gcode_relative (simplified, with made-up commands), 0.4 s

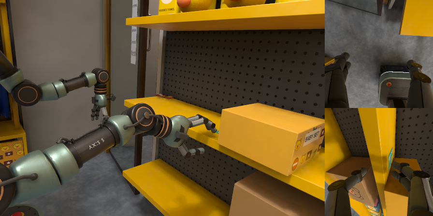R 600 -378 666, 91 -20 -35, 35 -8 94, 55, tips 0 -37 145, 12 36 146, -12 36 146. L 544 237 538, 0 0 -100, 0 -100 0, 126, tips 0 75 145, 12 -74 147, -12 -74 147. Camera 103 -757 924, 62 74 -27, 77 -63 7

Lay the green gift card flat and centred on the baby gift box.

T1 G91 G1 X41.0 Y-9.4 Z-3.5 A0.0 B0.0 C0.0 S55.2
T2 G91 G1 X0.1 Y-0.1 Z0.0
